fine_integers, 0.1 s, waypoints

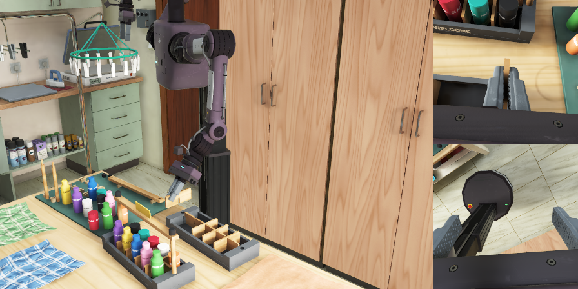R 223 -283 566, 12 6 -99, 2 -100 -6, 110. L 265 566 128, 63 23 -75, 34 -94 0, 5. Base. Camera 636 1920 827, -35 -87 -34, -93 37 0
22255,-28250,56563,-30763,-200,-1854,11000,26488,56615,12774,-27804,-4915,-10626,484,0,0,0

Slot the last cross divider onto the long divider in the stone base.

22261,-28302,56550,-30748,-197,-1854,11000,23215,61494,11392,-27797,-4998,-10567,0,-14,0,1
